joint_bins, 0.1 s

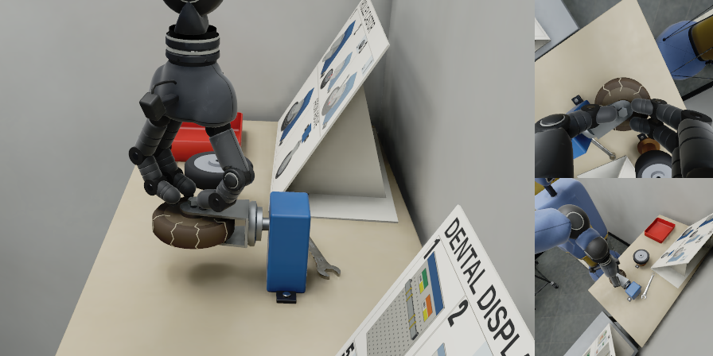R joints 138 33 -116 124 -69 33 33, 600 -123 102, 0 1 -100, -82 57 0, 19, tips 0 -21 158, 15 19 160, -15 20 160. Torso joints 442. Base. Camera 655 -967 494, 4 92 -39, 100 -2 4

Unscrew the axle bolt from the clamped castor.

126 129 130 128 127 128 164 31 128 128 128 128 128 128 128 128 128 128 128 128 128
